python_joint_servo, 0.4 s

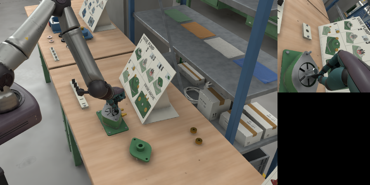R joints -11 65 -40 118 -47 -65 20, 494 -103 92, 21 -13 -97, 85 51 12, 0, tips 15 38 124, 17 53 126, 7 44 68, -10 41 61, -21 40 55. Torso joints 805. Base. Camera -226 -866 927, 61 53 -59, 66 -75 1
arm.servo_j([-0.188, 1.142, -0.704, 2.059, -0.812, -1.132, 0.346])
arm.gripper.move(0.000)
arm.move_thumb(0.015, 0.038, 0.124)
arm.move_index(0.017, 0.053, 0.126)
arm.move_middle(0.007, 0.044, 0.068)
arm.move_ring(-0.010, 0.041, 0.061)
arm.move_little(-0.021, 0.040, 0.055)
torso.move(0.805)
base.move(0.000, 0.000, 0.000)

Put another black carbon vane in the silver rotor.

arm.servo_j([-0.174, 1.194, -0.674, 2.038, -0.767, -1.144, 0.315])
arm.move_thumb(0.016, 0.043, 0.123)
arm.move_index(0.017, 0.048, 0.124)
